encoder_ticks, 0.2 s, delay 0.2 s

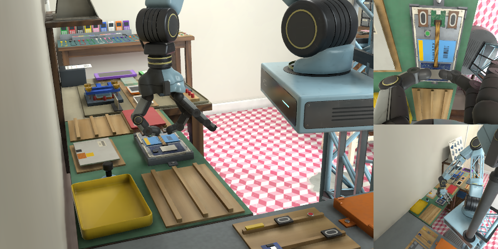R joints 57 40 63 143 -68 38 -131, 449 -14 56, 0 0 -100, -97 -24 0, 15, tips 0 -22 157, 30 124 158, 0 17 159, -30 124 158. Torso joints 477. Base. Camera 428 1025 442, -4 -94 -33, -100 5 -4
2696,2502,2767,3674,1274,2481,555,15,0,-22,157,30,124,158,0,17,159,-30,124,158,477,0,0,2048

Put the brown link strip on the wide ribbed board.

2655,2525,2711,3676,1208,2460,605,18,0,-22,158,30,126,156,0,19,160,-30,126,156,477,0,0,2048
